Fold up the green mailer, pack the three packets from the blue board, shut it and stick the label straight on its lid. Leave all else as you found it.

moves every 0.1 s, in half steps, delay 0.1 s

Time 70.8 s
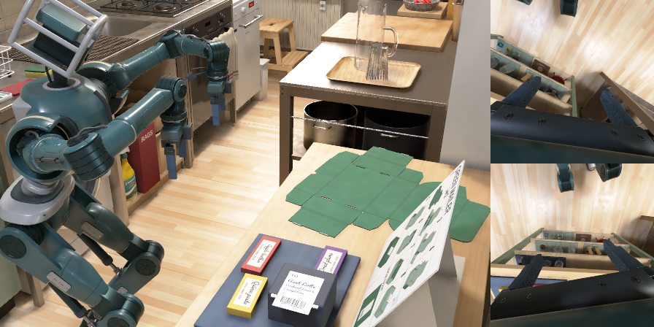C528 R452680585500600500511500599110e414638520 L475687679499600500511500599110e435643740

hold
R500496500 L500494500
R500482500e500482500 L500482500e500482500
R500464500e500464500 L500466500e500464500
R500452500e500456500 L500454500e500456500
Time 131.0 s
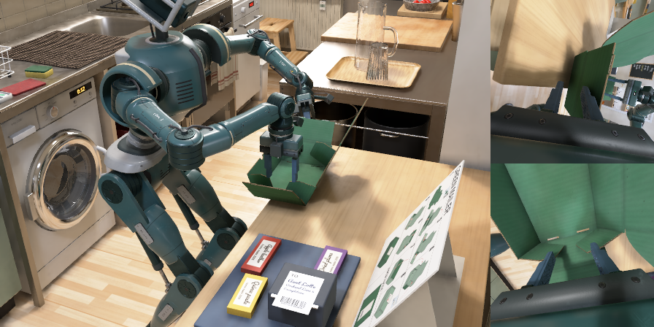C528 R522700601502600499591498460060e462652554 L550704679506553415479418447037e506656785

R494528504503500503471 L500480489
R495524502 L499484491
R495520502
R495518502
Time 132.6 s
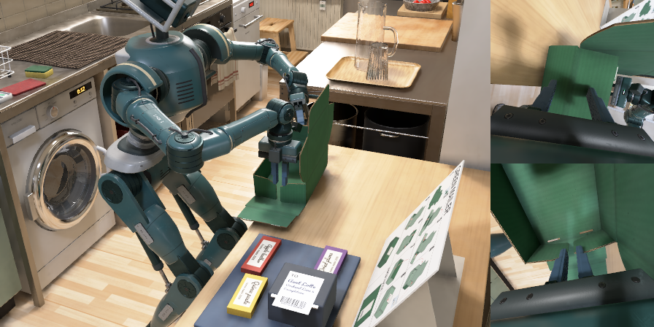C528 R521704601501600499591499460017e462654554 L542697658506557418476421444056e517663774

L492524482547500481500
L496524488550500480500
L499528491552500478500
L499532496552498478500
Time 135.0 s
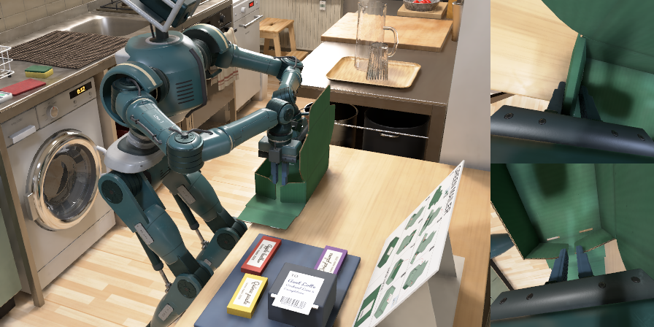C528 R521704602501600500592499460017e462654554 L546716655534593484461498408022e536668738

hold
hold
hold
R500498506
R502478511
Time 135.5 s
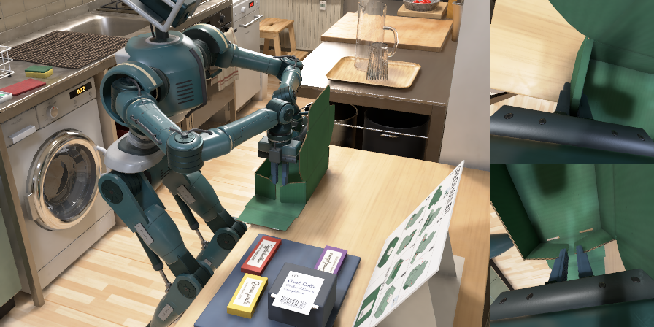C528 R521704602501600500592499460017e462654554 L546716656535593486462500408009e536668738

R502446507504502501500
R494424492508510501500
R480434467519528500500
R468454448532546501500
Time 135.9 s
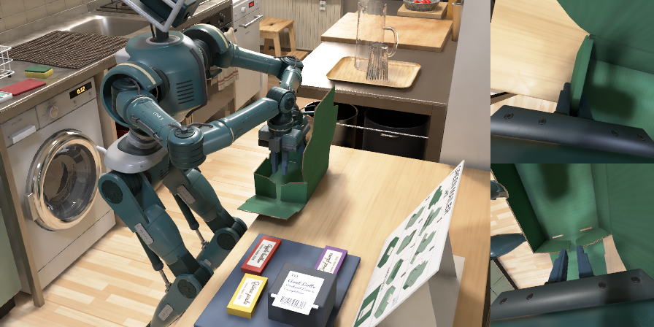C528 R520693602500600503590501457018e462650553 L546716656535593486462500408009e536668738

R461468437540558501500
R460474435542562500500
R461476435542560500500
R465476439540556501500
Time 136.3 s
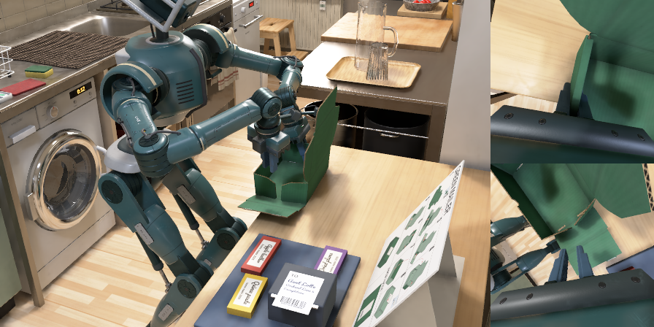C528 R512685589507595529566517427018e441650543 L546716656535593486462500408009e536668738

R480486461525534501500
R495496485508512501500
hold
hold
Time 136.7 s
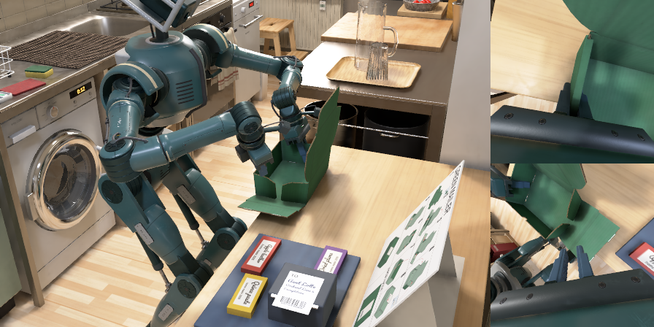C528 R507681580517588544544533417018e427651540 L546716656535593486462500407009e536668738

R500502500
hold
R494518487513516500500
R482546462534546499500
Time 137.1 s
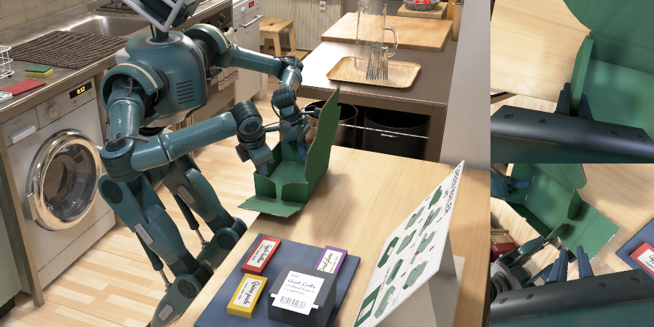C528 R507682580517588545543534416018e427651540 L546716656535593486462500407009e536668738

R474564442547566500500
R474568436551574501500
R483574445549572500500
R494584464545566499500
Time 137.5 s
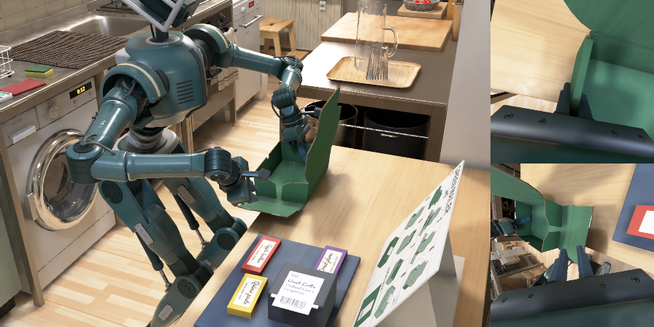C528 R502696568542570558502563422018e406652541 L546716656535593486462500408009e536668738

R505584491536554500500
R521570524523536500500
R533546550513520500500
R537518564
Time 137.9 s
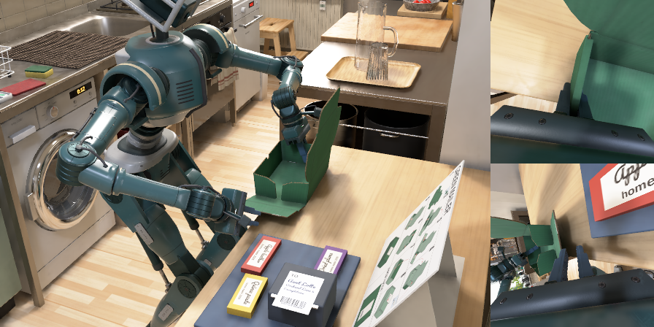C528 R505712569562556554478579443018e399654542 L546716656535593486462500407009e536668738

R527500554
R513500536
hold
hold
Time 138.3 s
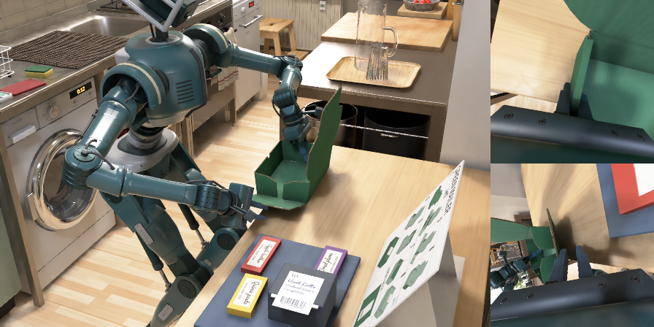C528 R509711575564555553477580445017e402656542 L547716657535593486462501407009e535667739

R501502509499498502539
R500492500
R501480503500498500500
R505472510
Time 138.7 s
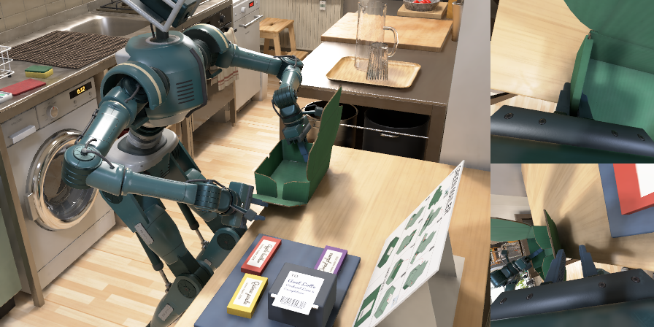C528 R509709575564555554477581445031e402656542 L547716657535593486462500407009e535668739

R508470520500498500500
R510472525
R513474528
R514476533e512492496
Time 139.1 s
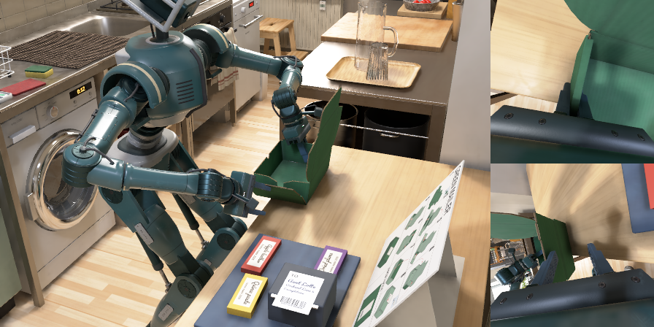C528 R510703579563554555477581446056e402654542 L546716656535593486462500407009e536668738

R514478533503500499500
R513480530
R508490520503500499500
hold
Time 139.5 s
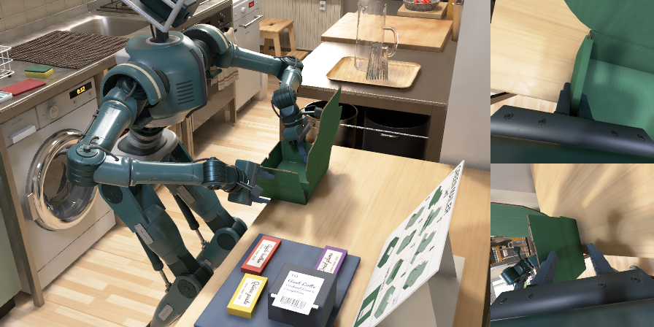C528 R513699586564553556478582447056e405654541 L546716656535593486462500408009e536668738

hold
hold
R510490520
R519480543
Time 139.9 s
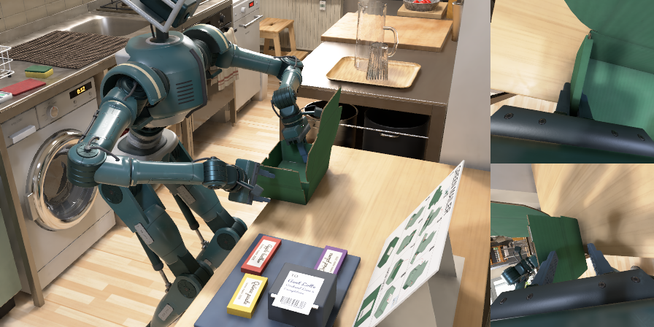C528 R513698586564553556478582447056e405654541 L546716656535593486462500408009e536668738

R522480550
R522486550
R522492552
R521500554497500501500
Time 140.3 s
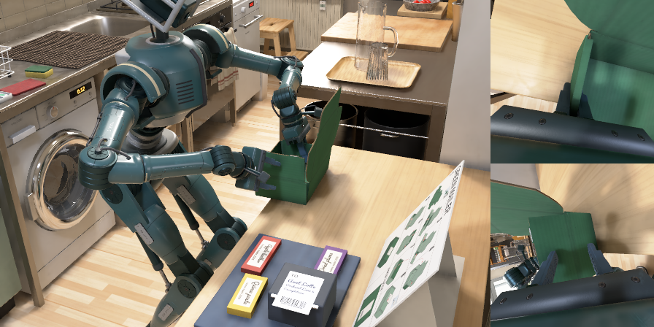C528 R518695597564553556478582447056e412655541 L546716656535593485462500408009e536668738

R519510547487500506500
R516518540474498512500
R511522529462498516500
R508522518453500519500
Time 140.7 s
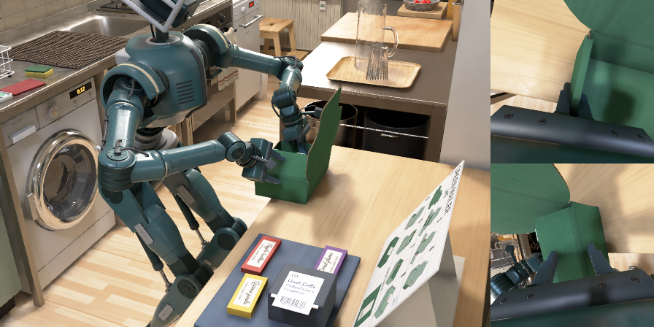C528 R522697607560564548474572436056e423657541 L546716656535593485462500408009e536668739

R505524510450500520500e583484512
R506530508450500522500
R504536506450500522500
R502538505450500522500
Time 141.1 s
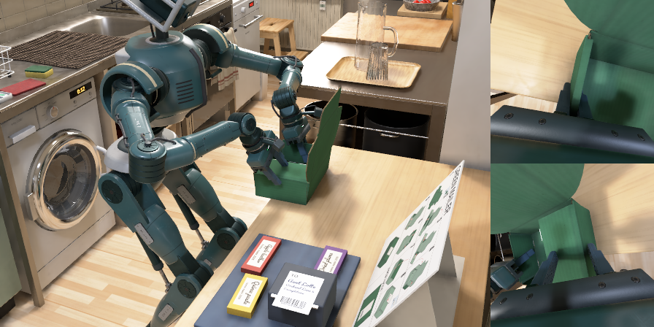C528 R523701609549585519465539415056e441654544 L546716656535593486462500408009e536668738

R500542500450500522500
R498546495453500524500
R496534494471500515500
Re516494510
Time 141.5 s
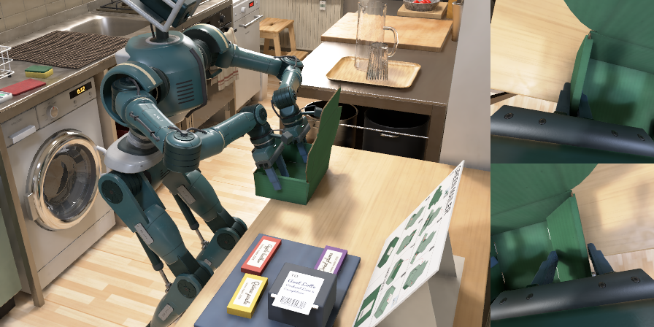C528 R523709609536593488462503408056e460652552 L546716656535593486462500408009e536668738

R497502497497500501500
hold
R501504496499500502480
R505514491
